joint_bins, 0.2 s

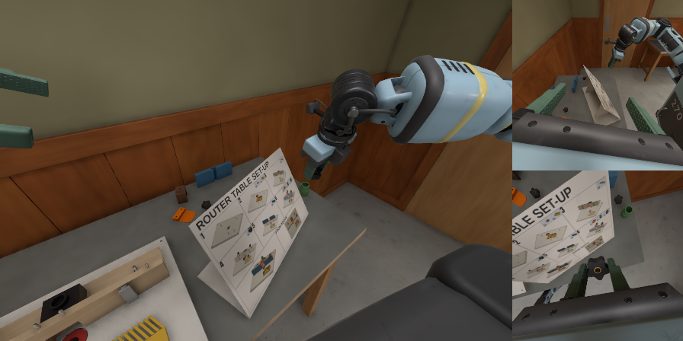R joints 138 62 -114 120 -86 82 40, 428 -308 311, 31 -5 -95, 24 -96 13, 36. L joints 86 44 -26 112 -71 78 -17, 400 140 527, 25 -88 -40, -96 -17 -21, 110. Torso joints 510. Base. Camera 106 -30 592, 77 -28 -57, -34 -94 0

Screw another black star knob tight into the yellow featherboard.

129 126 138 142 133 128 89 61 128 128 128 128 128 128 128 255 128 128 128 128
